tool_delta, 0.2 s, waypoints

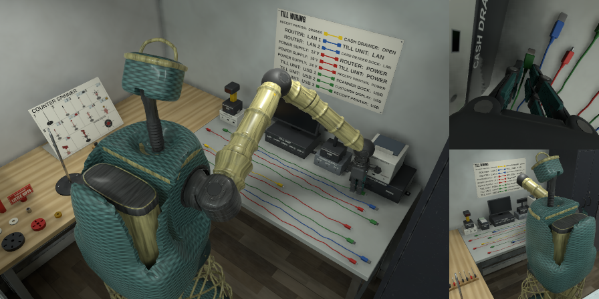R 575 1271 1191, 6 100 -5, -59 -1 -81, 15. Base. Camera 1314, -2 65 76, 100 3 0

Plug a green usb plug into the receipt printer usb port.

R504503483501500483492 B500500500
